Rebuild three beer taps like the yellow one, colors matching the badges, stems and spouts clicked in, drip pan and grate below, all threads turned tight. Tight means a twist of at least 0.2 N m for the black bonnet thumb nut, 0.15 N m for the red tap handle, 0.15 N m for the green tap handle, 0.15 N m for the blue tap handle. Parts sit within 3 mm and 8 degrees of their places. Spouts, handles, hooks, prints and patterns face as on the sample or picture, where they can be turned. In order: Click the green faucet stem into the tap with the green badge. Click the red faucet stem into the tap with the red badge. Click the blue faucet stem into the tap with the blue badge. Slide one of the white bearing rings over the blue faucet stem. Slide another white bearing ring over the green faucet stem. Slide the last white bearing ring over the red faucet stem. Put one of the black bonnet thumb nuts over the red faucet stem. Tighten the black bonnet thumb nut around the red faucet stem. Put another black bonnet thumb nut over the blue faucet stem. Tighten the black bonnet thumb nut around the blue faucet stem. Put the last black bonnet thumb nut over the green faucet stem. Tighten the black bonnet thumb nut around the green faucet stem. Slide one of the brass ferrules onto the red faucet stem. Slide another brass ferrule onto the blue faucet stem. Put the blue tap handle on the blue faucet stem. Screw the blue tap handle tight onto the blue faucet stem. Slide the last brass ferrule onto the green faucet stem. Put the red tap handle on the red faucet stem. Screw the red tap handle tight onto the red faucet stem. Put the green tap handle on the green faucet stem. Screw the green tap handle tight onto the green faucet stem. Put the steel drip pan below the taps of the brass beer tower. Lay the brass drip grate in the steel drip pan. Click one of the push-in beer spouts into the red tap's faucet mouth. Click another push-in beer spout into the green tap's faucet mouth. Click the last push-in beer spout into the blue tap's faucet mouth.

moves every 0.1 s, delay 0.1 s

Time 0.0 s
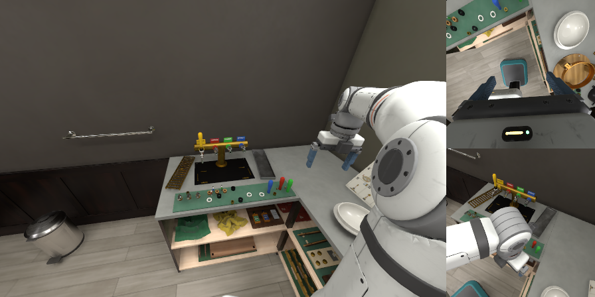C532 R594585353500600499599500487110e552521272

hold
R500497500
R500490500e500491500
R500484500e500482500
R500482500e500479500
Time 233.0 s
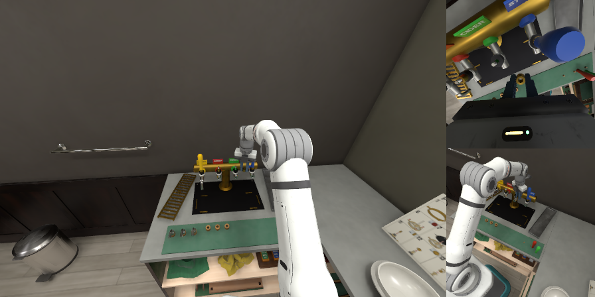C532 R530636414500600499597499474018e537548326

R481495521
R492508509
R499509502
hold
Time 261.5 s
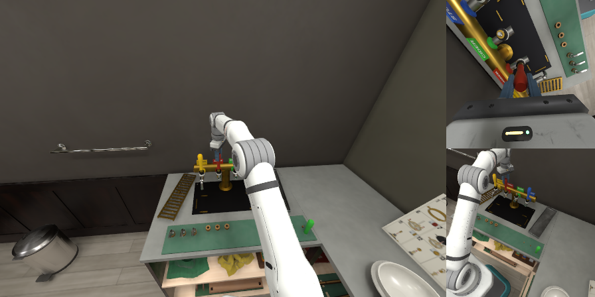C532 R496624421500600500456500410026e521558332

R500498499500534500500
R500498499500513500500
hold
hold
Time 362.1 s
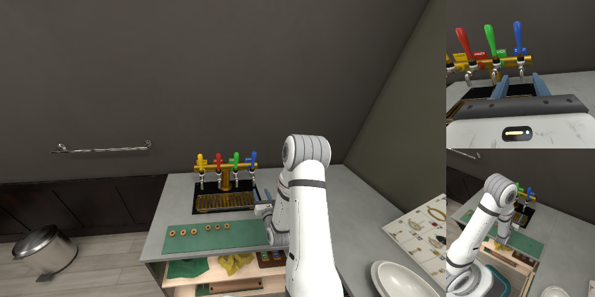C532 R550648386491501600600500509050e555554331

done
